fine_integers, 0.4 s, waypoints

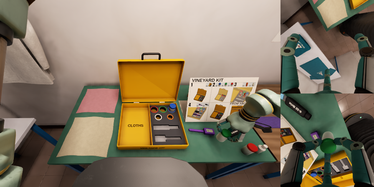R 365 -436 154, 0 0 -100, -51 86 0, 36, tips 0 -23 147, 24 14 146, -24 14 147. L 325 451 598, 0 0 -100, 0 -100 0, 142, tips 0 82 147, 71 -41 147, -71 -41 147. Base. Head 0 46. Camera 104 -2 708, 69 0 -72, 0 -100 0
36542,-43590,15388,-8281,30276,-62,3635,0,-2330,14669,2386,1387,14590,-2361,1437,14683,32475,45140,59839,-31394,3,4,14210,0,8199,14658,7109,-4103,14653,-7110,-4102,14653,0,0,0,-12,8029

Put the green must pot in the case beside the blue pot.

42453,-33977,16295,-8298,30319,8,2124,0,-1332,14270,1286,797,14195,-1067,542,14084,32728,45191,59758,-31410,7,10,14210,0,8199,14658,7109,-4103,14653,-7110,-4102,14653,1,13,-1,5,8016
